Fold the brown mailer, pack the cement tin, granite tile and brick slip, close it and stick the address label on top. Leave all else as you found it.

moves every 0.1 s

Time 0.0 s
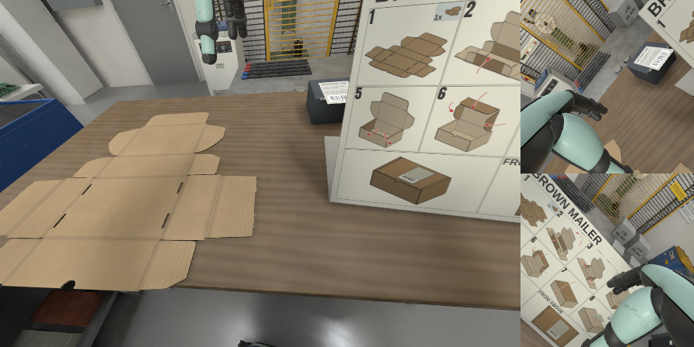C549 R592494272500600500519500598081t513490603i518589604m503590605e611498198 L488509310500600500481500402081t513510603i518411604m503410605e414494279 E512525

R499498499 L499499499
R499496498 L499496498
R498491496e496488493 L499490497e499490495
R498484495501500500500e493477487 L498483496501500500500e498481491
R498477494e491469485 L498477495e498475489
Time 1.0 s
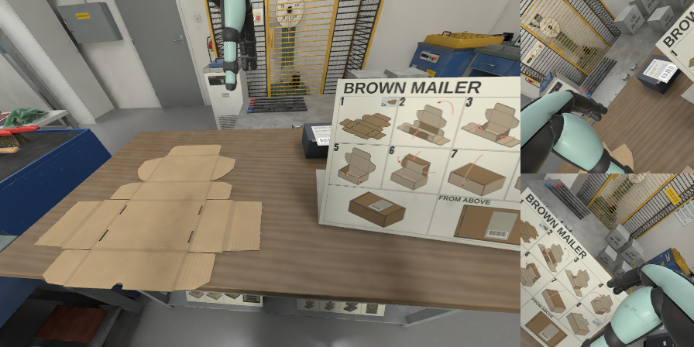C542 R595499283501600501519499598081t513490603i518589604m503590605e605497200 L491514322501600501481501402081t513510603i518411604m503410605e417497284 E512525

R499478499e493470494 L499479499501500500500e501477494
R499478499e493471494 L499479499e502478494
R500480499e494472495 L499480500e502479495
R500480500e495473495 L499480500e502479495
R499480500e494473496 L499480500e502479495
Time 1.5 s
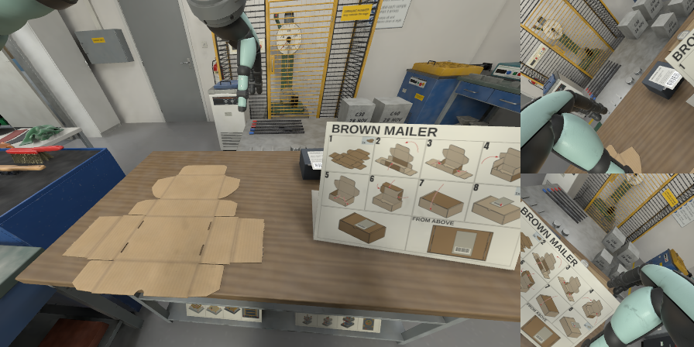C538 R597504292500600501520499598081t513490603i518589604m503590605e603497205 L493519331501600502480502402081t513510603i518411604m503410605e419500290 E512525

R499480500e494473497 L499480500e502479495
R499479500e494473498 L499480500e502480495
R499479500e494473498 L500480500500500500500e503480496
R499479500e494474499 L499480500e503480496
R499481500500500500500e495475499 L499482500e502481496
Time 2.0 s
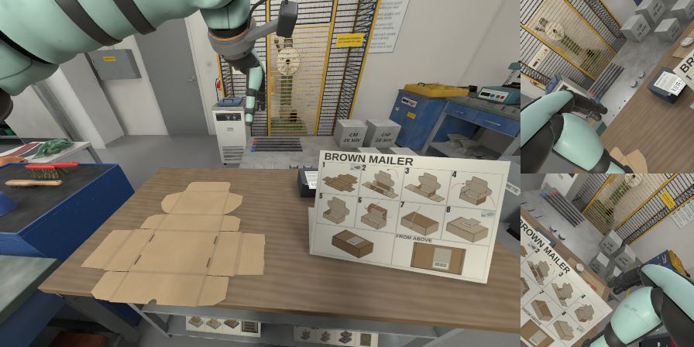C535 R599508301500600500520499598081t513490603i518589604m503590605e601497211 L495523340500600501480501402081t513510603i518411604m503410605e422503295 E512525

R499483500e495476500 L499483500499500500500e502482497
R500485501e497477500 L499485501e502483498
R500490501500500500500e499482500 L500491501e501488499
R499496501 L500496501
hold
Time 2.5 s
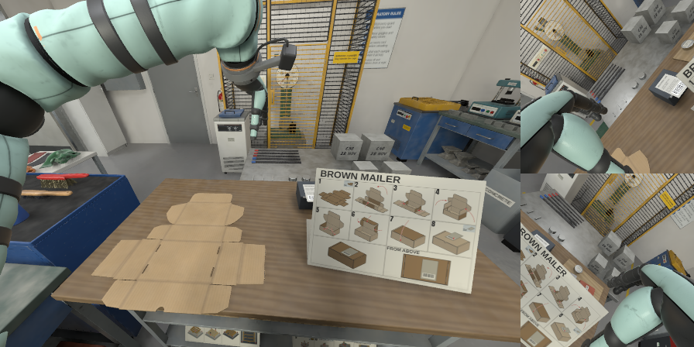C532 R600513306500600500520500598081t513490603i518589604m503590605e600496215 L497528346500600500480500402081t513510603i518411604m503410605e423504299 E512525

R499498500500500500500
hold
hold
E499501
E492516
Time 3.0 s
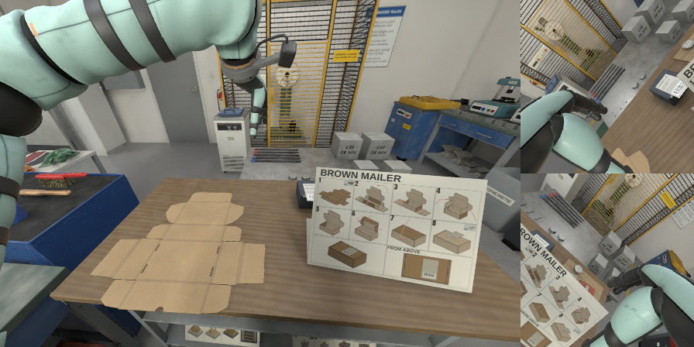C533 R600512306500600500520500598081t513490603i518589604m503590605e600496215 L496528345500600500480500402081t513510603i518411604m503410605e423504298 E512525

L499498498 E479544
E466572
E459587
E462581
E474555
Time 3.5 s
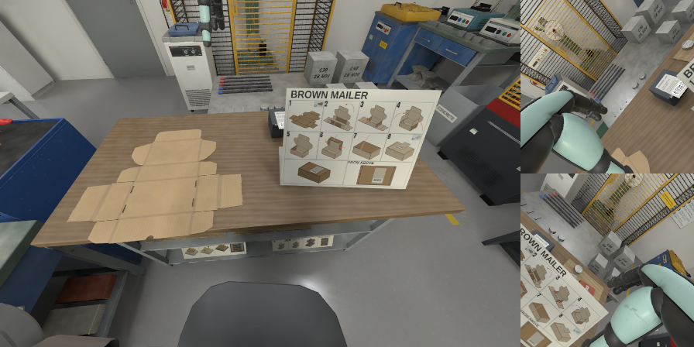C555 R584505327500600500502500600081t513490603i518589604m503590605e601488238 L476520347500600500498500400081t513510603i518411604m503410605e412497288 E502547

hold
hold
hold
hold
hold
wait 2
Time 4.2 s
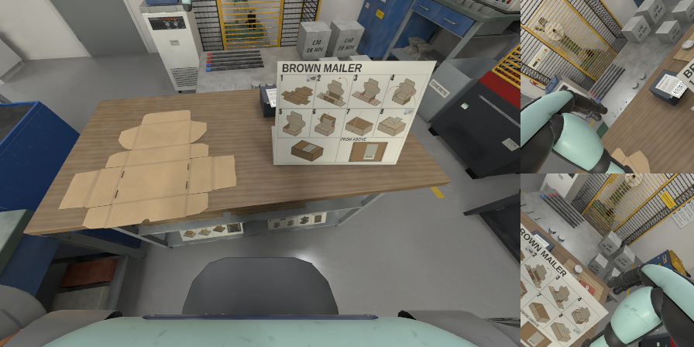C558 R581504331500600500499500600081t513490603i518589604m503590605e601487242 L472519347500600500501500400081t513510603i518411604m503410605e410496286 E500550

B498505501
B495514504
B490525507
B486535509
B483544511
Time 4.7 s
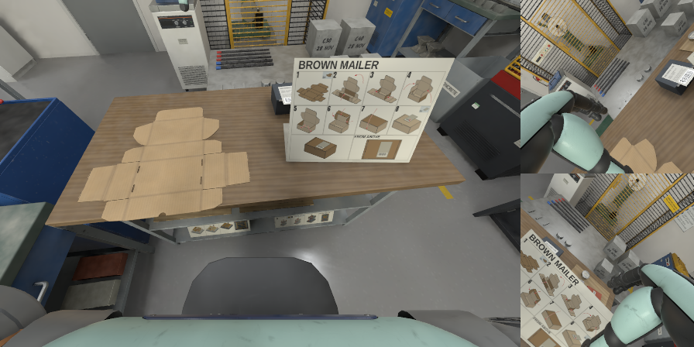C558 R580504330500600500499500600081t513490603i518589604m503590605e601487241 L471519347500600500501500400081t513510603i518411604m503410605e410496286 E500550

R494496496 B481550513
B478555515
B477559516
B477560516
B477558515
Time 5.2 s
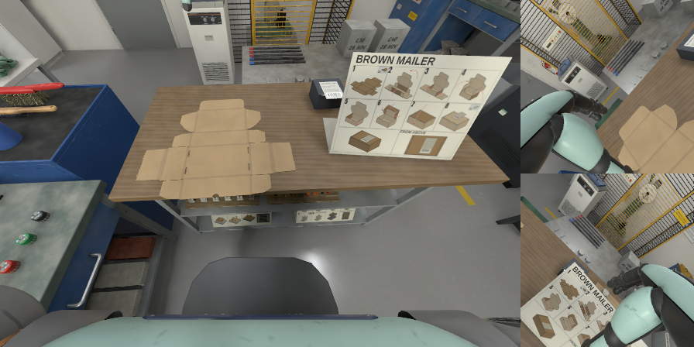C558 R581504331500600500499500600081t513490603i518589604m503590605e604487242 L472519347500600500501500400081t513510603i518411604m503410605e414496288 E500550

B478555514
B480551514
B483544512
B486535509
B490525506
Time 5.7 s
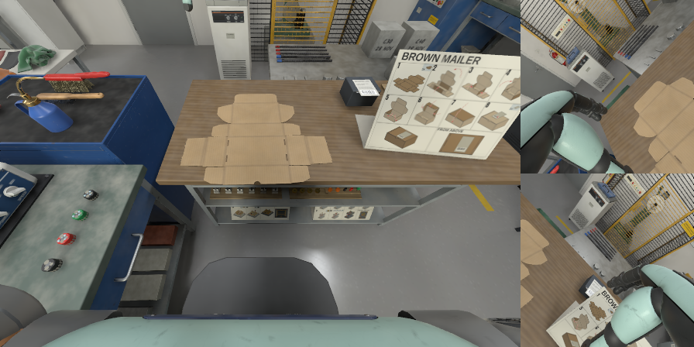C558 R582503331501600500499500600081t513490603i518589604m503590605e604487243 L472519348501600501501501400081t513510603i518411604m503410605e414496288 E500550

B495514504
hold
hold
hold
hold
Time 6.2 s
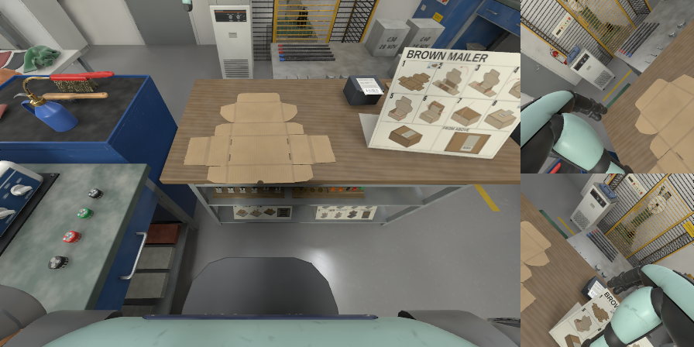C558 R581504331500600500499500600081t513490603i518589604m503590605e600487241 L472519347500600500501500400081t513510603i518411604m503410605e409496286 E500550

hold
hold
hold
hold
hold
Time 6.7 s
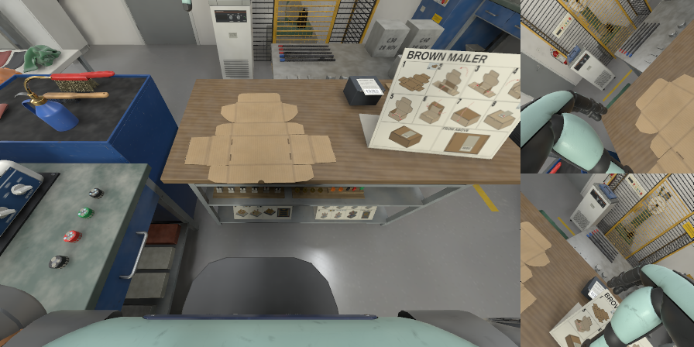C558 R581504331500600500499500600081t513490603i518589604m503590605e601487242 L472519347500600500501500400081t513510603i518411604m503410605e410496286 E500550

hold
Li500499500
Lt500505498i500494497m500497498
Lt500512494i500488494m500490495
Lt498516490i500483489m500485491
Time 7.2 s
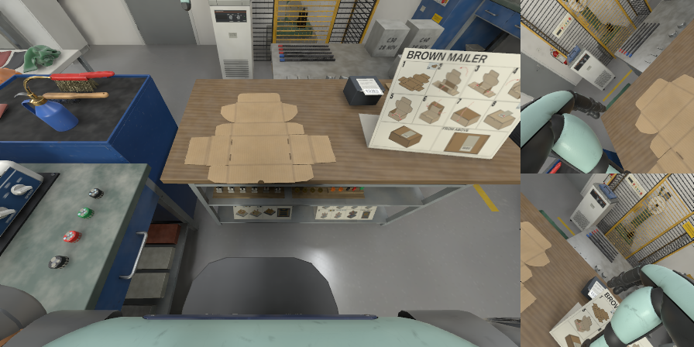C558 R581504331500600500499500600081t513490603i518589604m503590605e601487242 L472519347500600500501500400081t513518600i518405602m503404602e410496286 E500550

Lt499515489i500483487m500486490
Lt500510491
Li500495494m500493494
Li500497497
hold
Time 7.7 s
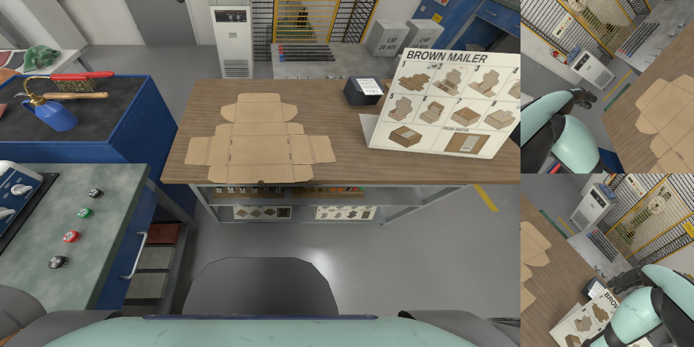C558 R581504331500600500499500600081t513490603i518589604m503590605e601487242 L472519347500600500501500400081t512531590i518391590m503390591e410496286 E500550

L499499499
L499503501500501500500
L498512504499502501500e498511508
L495523508497504501500e495521514
L493533512497505501500e492529517
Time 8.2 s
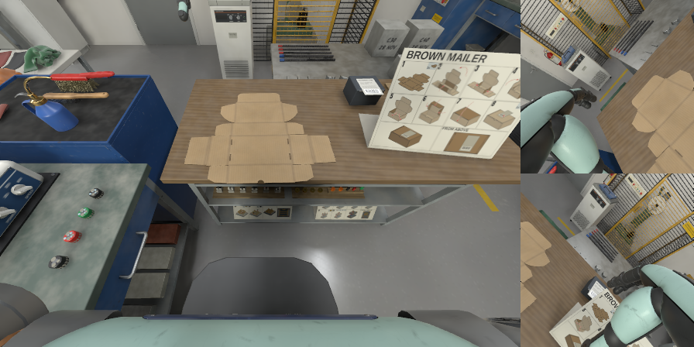C558 R581504331500600500499500600081t513490603i518589604m503590605e601487242 L471527350499600498496498400081t512531589i518390590m503390591e409500289 E500550

L490541515496506501500e490538519
L487548515496507500500e489546520
L484554514496507500500e486553517
L480558511497506499500e483558511
L476559509497504499500e482561505
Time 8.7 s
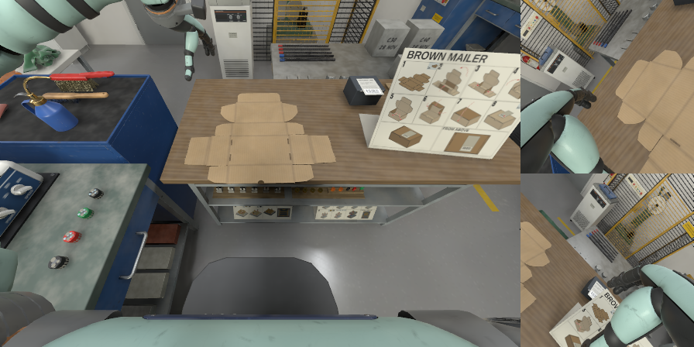C558 R581504331500600500499500600081t513490603i518589604m503590605e601487241 L462557358498600491484491402081t512531589i518390590m503390591e401526297 E500550

L472558506497503499500e483559499
L470556503e482555492
L469552499499500500500e484552488
L470546496498499500500e487546486
L473537495498498501500e489536485
